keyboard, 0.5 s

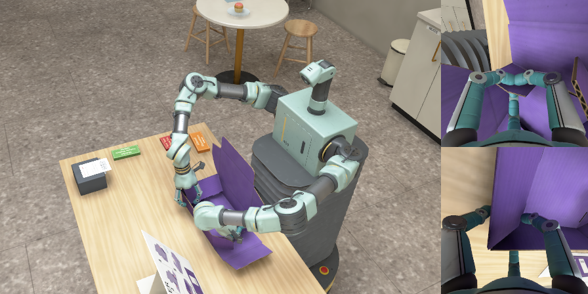R -68 1285 1119, 17 98 -10, 24 -14 -96, 51, tips 0 -50 147, 17 11 149, -26 13 146. L 130 1284 989, 56 73 38, -26 60 -76, 0, tips 0 6 131, 5 -2 131, -10 -7 132. Base. Camera 2127, 3 67 74, 100 -4 0

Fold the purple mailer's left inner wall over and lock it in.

R> x20 thumb 0 16 0 index -10 -6 -3 middle 5 -3 1 L> z14
